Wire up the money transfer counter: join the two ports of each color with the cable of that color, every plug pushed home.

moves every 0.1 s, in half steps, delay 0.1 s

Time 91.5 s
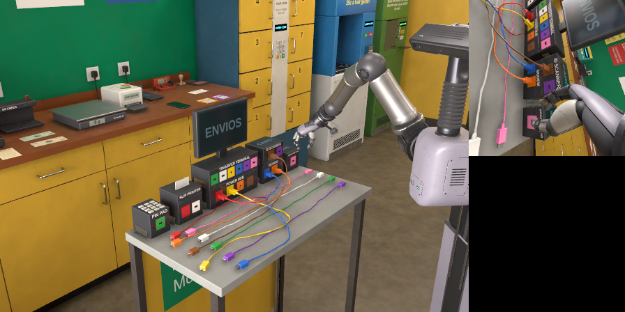C521 R566661681501596529400498508026t513520605i520559606m506559606r492534555e606570616

R515548522498550500500
R515548522500550500500
R515550520500550500500
R515550520500548498500
R512542516498540498500
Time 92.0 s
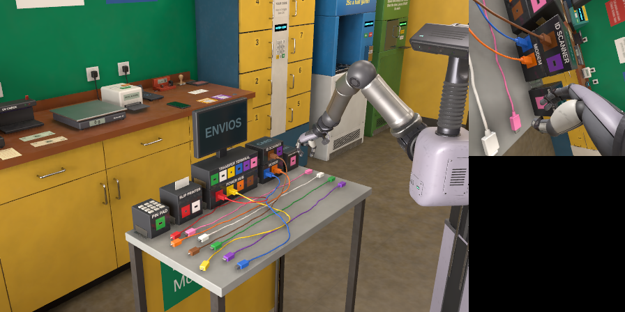C521 R570672687512596525411499546026t513520605i520559606m506559606r492534555e596579616

hold
R504510503500512500500
hold
hold
hold
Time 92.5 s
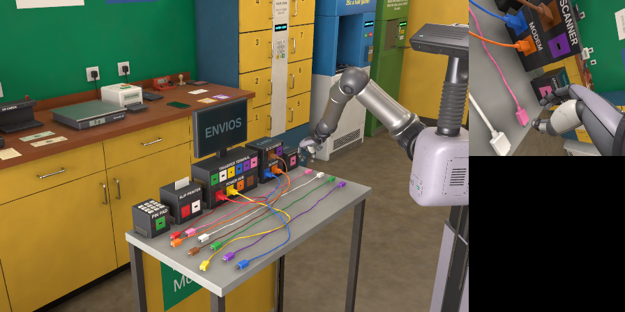C521 R571677689516596522419500559026t513520605i520559606m506559606r492534555e593581616

R500522498500502500500
R498546498502504500500
R499562496
R498560498
R500546498
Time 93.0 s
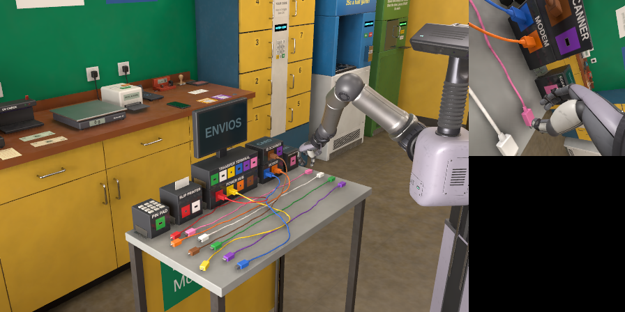C521 R571683689517596523420500560026t513520605i520559606m506559606r492534555e588588615

R502530498
hold
Rt500504500i500495500m500495500
R500502498t500505500i500494500m500494500
Rt500505500i500494500m500494500
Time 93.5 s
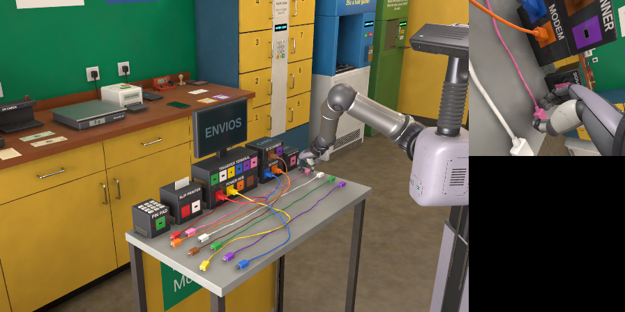C521 R571690689517596523420500560025t513520605i520558606m506558606r492534555e584594615

Rt500505500i500494500m500494500
Rt500504500i500494500m500494500
Rt500499500i500493500m500499500
Ri500493500
Rt500505499i499497499m499496498
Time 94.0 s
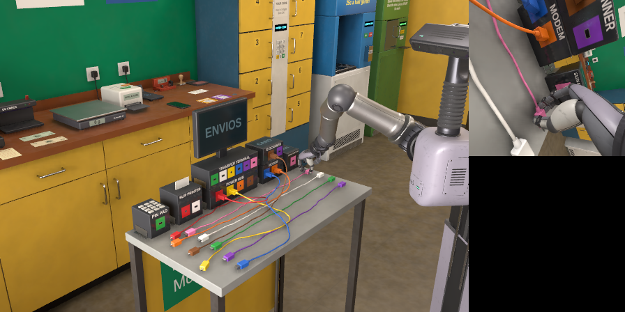C521 R571690689517596523420500560014t513523605i520548606m506551606r492534555e584595615

R502498498t501514496i499496497m499492497r500500499
R502496498t502521493i498494496m499490496r500500497
R500490498t502522492i498492496m499490495
R500480498t502521493
R500468498t502520493m500489495r500500498
